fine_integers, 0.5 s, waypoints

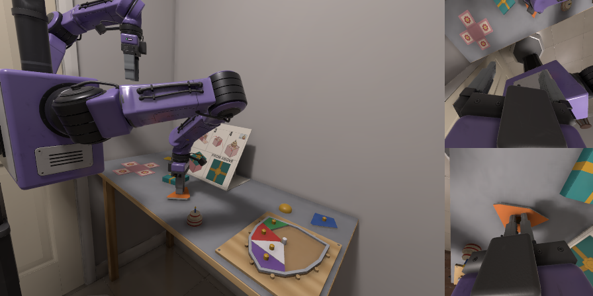R 407 -157 27, 0 0 -100, 83 56 0, 12. L 295 -22 441, 0 0 -100, -61 -79 0, 94. Base. Camera -107 -719 399, 79 57 -24, 60 -80 8
40702,-15666,2713,14762,27714,13,1152,29549,-2207,44105,-29706,10204,0,9400,0,0,0

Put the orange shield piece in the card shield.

40063,-26559,11417,24676,19417,-66,0,29504,-2203,44119,-29704,10203,-7,9400,9,1,-4
